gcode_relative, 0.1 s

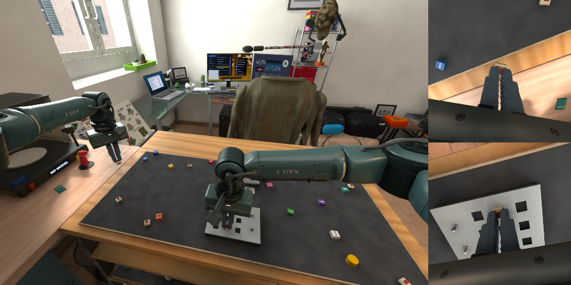R 410 -24 47, 0 0 -100, 18 98 0, 5. L 615 376 108, 0 1 -100, -70 72 1, 5. Base. Camera 117 3 496, 85 3 -53, 3 -100 0

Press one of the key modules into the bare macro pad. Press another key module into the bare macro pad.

T1 G91 G1 X0.0 Y0.0 Z3.0 A0.0 B0.0 C0.0 S0.0
T2 G91 G1 X0.0 Y0.0 Z0.0 A0.0 B0.0 C0.0 S0.3
